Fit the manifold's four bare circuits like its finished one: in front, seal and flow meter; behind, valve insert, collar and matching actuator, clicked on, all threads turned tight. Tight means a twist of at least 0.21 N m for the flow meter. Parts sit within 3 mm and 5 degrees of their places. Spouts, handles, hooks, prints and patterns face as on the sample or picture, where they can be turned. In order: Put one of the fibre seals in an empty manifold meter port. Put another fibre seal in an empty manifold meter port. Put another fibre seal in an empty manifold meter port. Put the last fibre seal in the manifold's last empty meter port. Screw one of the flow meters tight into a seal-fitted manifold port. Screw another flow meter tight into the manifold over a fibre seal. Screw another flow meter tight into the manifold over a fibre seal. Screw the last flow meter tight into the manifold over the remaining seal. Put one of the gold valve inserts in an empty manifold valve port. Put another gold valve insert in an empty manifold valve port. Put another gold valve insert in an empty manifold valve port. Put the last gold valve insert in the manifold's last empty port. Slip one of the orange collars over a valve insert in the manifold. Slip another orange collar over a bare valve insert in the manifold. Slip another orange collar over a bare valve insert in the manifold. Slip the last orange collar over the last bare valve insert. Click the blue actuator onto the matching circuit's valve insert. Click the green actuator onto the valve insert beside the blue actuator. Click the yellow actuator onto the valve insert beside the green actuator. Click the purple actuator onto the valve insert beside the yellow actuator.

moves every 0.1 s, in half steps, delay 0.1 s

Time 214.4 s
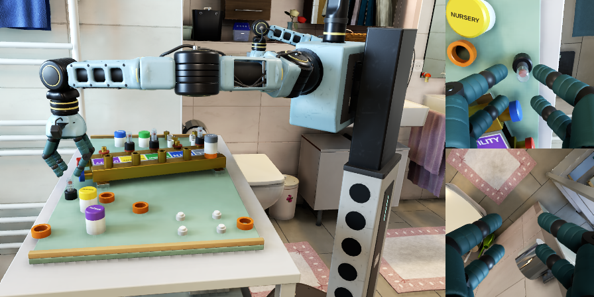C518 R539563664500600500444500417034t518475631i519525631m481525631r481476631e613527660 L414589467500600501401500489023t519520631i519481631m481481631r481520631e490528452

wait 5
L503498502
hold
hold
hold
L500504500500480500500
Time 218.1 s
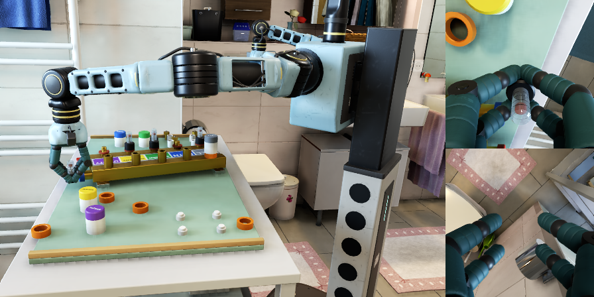C518 R539563664500600500443500417034t518475631i519525631m481525631r481476631e613527660 L414592471500600500412500453000t519506629i519495630m481495630r481506630e489529453

L514450574500406500500
L515464569500404500500i500500501m500500501r500499501
L513472568500404500500t500494497i500509496m500509496r500491496
L514476571500404500500t500489495i500516492m500516492r500484492
L513480575503406499500t500486492i500522488m500522488r500479488
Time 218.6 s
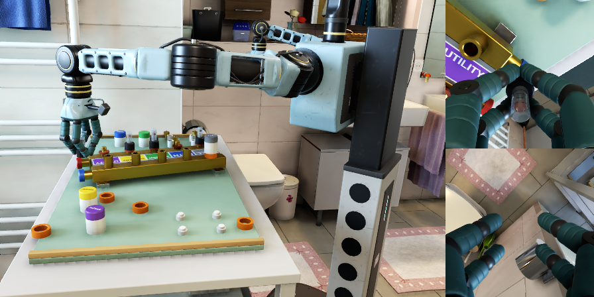C518 R539563664500600500444500417034t518475631i519525631m481525631r481476631e613527660 L417582486499600499460499409000t519506632i519493632m481494632r481507632e488525456

L516486586502406501500e483480532
L518492595502410501500t499487493
L519498597502424501500t499489495m500517490r500483491
L517506592503440499500
L514516571503460499500
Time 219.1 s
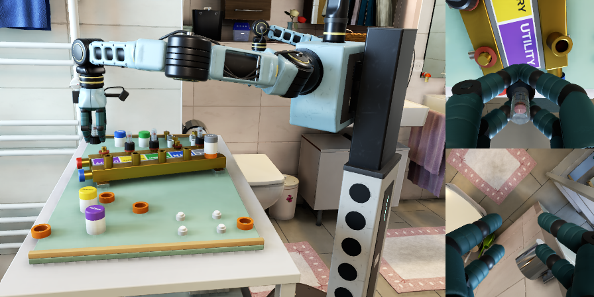C518 R539563664500600500443500417034t518475631i519525631m481525631r481476631e613527660 L419579504500600499523499403000t520503630i519496631m481498630r481504630e484522462

L510524546500474500500
L506520522
Li500518490
L503502502t499490495
Lm500516491
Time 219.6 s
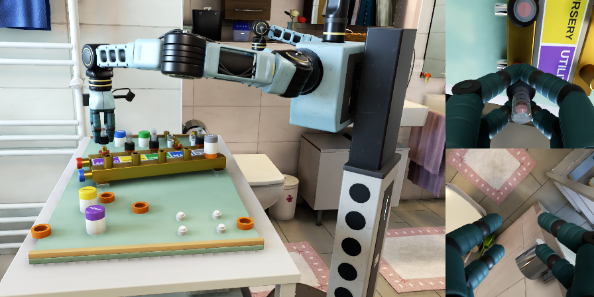C518 R539563664500600500444500417034t518475631i519525631m481525631r481476631e613527660 L421583514500600499542499409000t520503630i519496631m481498630r481504630e482521467

Lr500483491
hold
L501500498502494501500t498481488i500531478m500529479r500470479
L498504499503484499500t498470477i500543458m500541459r500458459
L498510499503476499500t498466470i500546446m500545447r500454447
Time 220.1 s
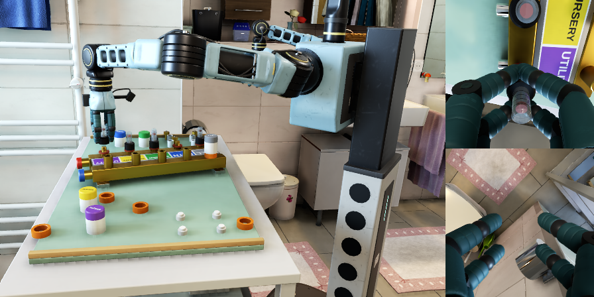C518 R539563664500600500443500417034t518475631i519525631m481525631r481476631e613527660 L421583514500600500544500410000t520503630i519496631m481498630r481504631e482522467

L500514500500474500500t498465467i500547440m500545442r500453441
L503518499500478500500i500547439m500545441
L503518499i500548439
L503516499t498467469r500453440
L503512499t498467470
